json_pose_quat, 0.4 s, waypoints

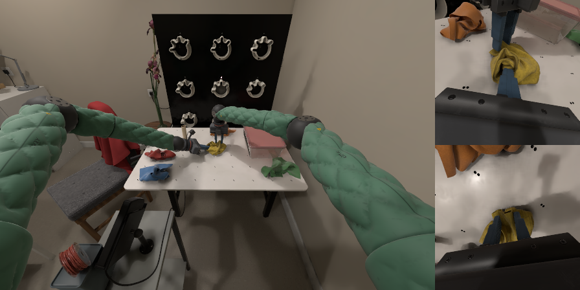R 1006 25 32, 0 0 -100, -9 -100 0, 27. L 944 94 24, 41 -81 -42, -89 -45 0, 0. Base. Head 2 36. Camera 155 6 638, 80 3 -60, 4 -100 0
{"right": {"position": [1.006, 0.025, 0.032], "rotation": [0.000, -0.999, 0.045, 0.000], "gripper": 0.027}, "left": {"position": [0.944, 0.094, 0.024], "rotation": [0.282, 0.719, -0.440, 0.458], "gripper": 0.000}, "base": [0.000, 0.000, 0.000], "head": [0.035, 0.630]}

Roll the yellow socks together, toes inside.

{"right": {"position": [1.006, 0.018, 0.033], "rotation": [-0.003, -0.999, 0.046, -0.001], "gripper": 0.009}, "left": {"rotation": [0.279, 0.718, -0.442, 0.459], "gripper": 0.001}, "base": [0.000, 0.001, 0.000], "head": [0.022, 0.614]}
